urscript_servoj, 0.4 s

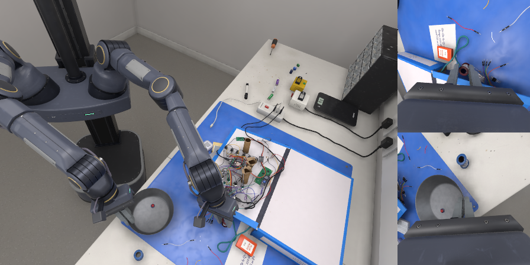R joints -24 85 23 36 136 -46 39, 662 207 33, 35 33 -87, 17 -94 -28, 4. L joints 26 74 46 22 100 -65 -52, 734 498 54, 33 32 -89, -63 -62 -46, 23. Torso joints 534. Camera 889 298 749, -58 23 -78, 23 97 11
servoj([-0.4207, 1.4822, 0.4046, 0.6330, 2.3752, -0.8103, 0.6830]) # right
rq_move(246) # right
servoj([0.4596, 1.2911, 0.8111, 0.3762, 1.7401, -1.1291, -0.9050]) # left
rq_move(201) # left
set_torso([0.534])

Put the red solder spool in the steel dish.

servoj([-0.4198, 1.4874, 0.4030, 0.6279, 2.3744, -0.8108, 0.6830]) # right
rq_move(255) # right
servoj([0.5765, 1.1267, 0.8668, 0.7774, 1.7637, -1.0620, -0.9160]) # left
rq_move(255) # left
